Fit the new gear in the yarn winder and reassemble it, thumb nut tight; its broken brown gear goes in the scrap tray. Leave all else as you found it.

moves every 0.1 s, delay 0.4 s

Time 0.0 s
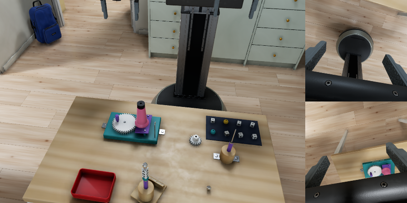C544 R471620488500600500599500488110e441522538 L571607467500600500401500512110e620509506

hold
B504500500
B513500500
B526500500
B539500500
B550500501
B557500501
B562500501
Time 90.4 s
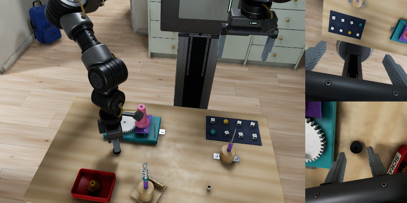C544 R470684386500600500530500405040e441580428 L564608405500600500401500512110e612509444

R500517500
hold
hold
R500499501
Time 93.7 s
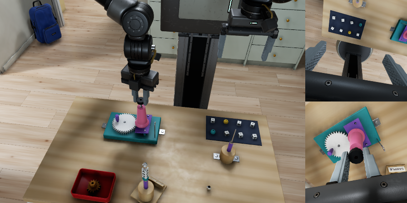C544 R491658411500600500591500460026e444556433 L564608405500600500401500512110e612509444

R500503499
R500504499
R500505500
R500505500
R500505500
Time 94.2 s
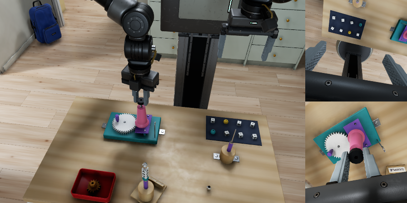C544 R492658411500600500591500459026e444556433 L564608405500600500401500512110e612509444

R500500500
hold
hold
hold
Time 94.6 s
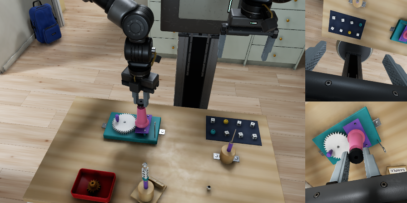C544 R491660411500600500591500459026e444558432 L564607405500600500401500512110e612509444

hold
hold
hold
R500501500
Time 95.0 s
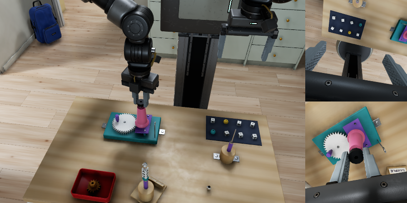C544 R491659411500600500591500459026e444557433 L564608405500600500401500512110e612509444

R500503501
R500504501
R500503500
hold
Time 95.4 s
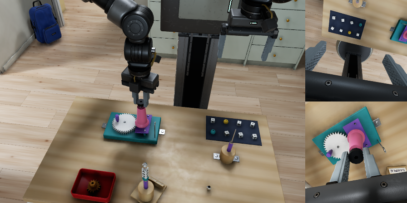C544 R491660411500600500591500459026e444557433 L564608405500600500401500512110e612509444

hold
R501501500500518500500
R501501500500537500500
R501501500500552500500
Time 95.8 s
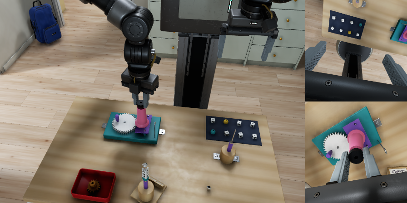C544 R491660411500600500591500459026e444558432 L564608405500600500401500512110e612509444

R500501501500557500500e497504500
R500501501500559500500
R500501501500559500500
R500501501500561500500
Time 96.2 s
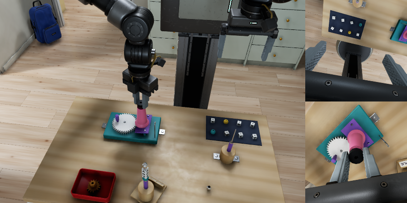C544 R491660411500600500567500425026e443560432 L564608405500600500401500512110e612509444

R500501501500560500500e499505499
R500501501500560500500
R500501501500560500500
R500501501500560500500e498505500
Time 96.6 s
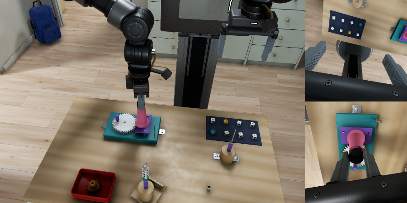C544 R491661411500600500491500400026e442562432 L564608405500600500401500512110e612509444

R500501501500560500500
R501501502500560500500
R501501502500560500500
R501501502500560500500e499504499
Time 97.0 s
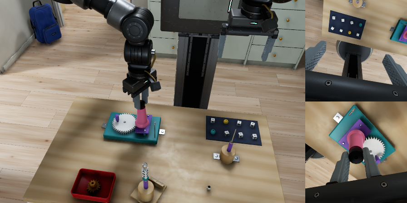C544 R491661411500600500420500440026e441564432 L564608405500600500401500512110e612509444

R501501502500560500500
R501501502500559500500
R501501502500559500500e500505499
R501501502500560500500
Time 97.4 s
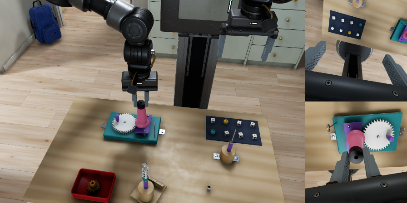C544 R491661411500600500402500519026e440566432 L564608405500600500401500512110e612509444

R501501502500560500500
R501501501500560500500e500505499
R502501501500560500500e503497499
R502501501500560500500e503493500
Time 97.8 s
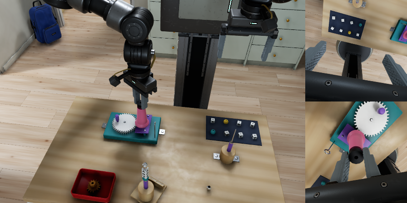C544 R491661411500600500447500585026e440567432 L564608405500600500401500512110e612509444

R501501501500559500500
R501501501500556500500
R501501501500548500500e500503499
R501501501500530500500
